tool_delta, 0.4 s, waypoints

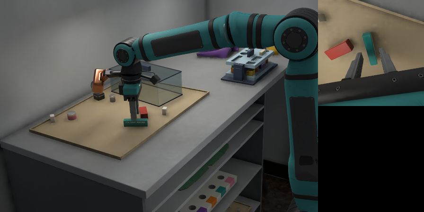R -122 682 1458, 0 100 0, -9 0 -100, 38. Base. Camera 735, -2 41 91, 100 6 0

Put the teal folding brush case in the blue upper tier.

R500500520 B500500500
